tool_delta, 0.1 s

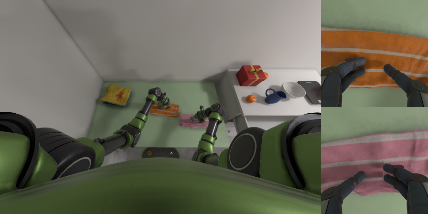R 307 874 291, -1 100 -1, 100 1 -8, 34, tips 0 -26 146, 12 25 147, -12 25 147. L 29 874 413, 0 100 0, 98 0 -18, 34, tips 0 26 145, 12 -25 146, -12 -25 147. Base. Head 0 64. Camera 1683, 0 90 43, 100 0 0

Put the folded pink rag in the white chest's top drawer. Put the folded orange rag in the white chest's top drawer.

R500500506500500499501t500500500i500501500m500500500 L500500506500500500501t500500500i500500500m500500500 B500500500
